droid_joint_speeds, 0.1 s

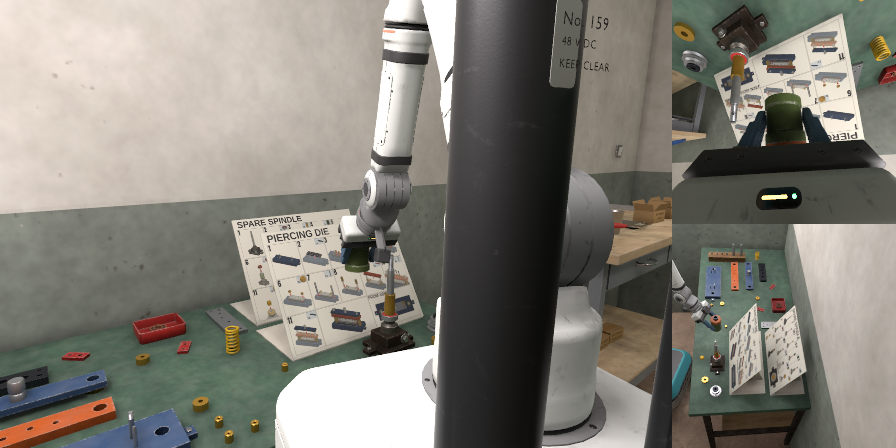R joints 6 24 139 0 -28 0, 552 -55 238, 69 -8 -72, 11 99 0, 52. Torso joints 602. Base. Camera -225 290 462, 92 -35 -18, -35 -94 0

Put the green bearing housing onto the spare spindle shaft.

[0.35, -0.15, -0.26, -0.10, 0.42, 0.06, 0.62, 0.000, 0.000, 0.000, 0.00]
